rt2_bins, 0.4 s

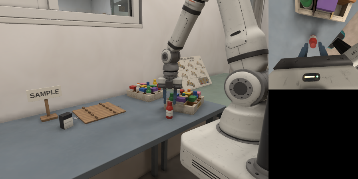R 400 23 89, -1 0 -100, -77 -64 0, 37. Base. Camera -208 583 368, 83 -49 -25, -51 -86 -3

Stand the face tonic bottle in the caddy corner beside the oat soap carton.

0 128 128 123 128 128 128 255 128 128 128
